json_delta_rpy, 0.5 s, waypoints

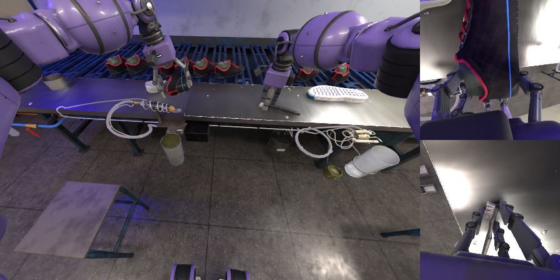R 786 -218 23, 0 0 -100, 92 -39 0, 29. L 742 185 117, 4 -24 -97, 21 -95 25, 100. Camera 213 6 425, 63 5 -77, 8 -100 0

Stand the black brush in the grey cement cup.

{"right": {"position": {"x": -26.6, "y": 51.9, "z": 70.8}, "rotation": {"roll": 10.2, "pitch": -4.5, "yaw": -0.3}, "grip": 0.00}, "left": {"position": {"x": -0.2, "y": 0.0, "z": 2.8}, "rotation": {"roll": 0.2, "pitch": -0.3, "yaw": -0.2}, "grip": 0.71}}
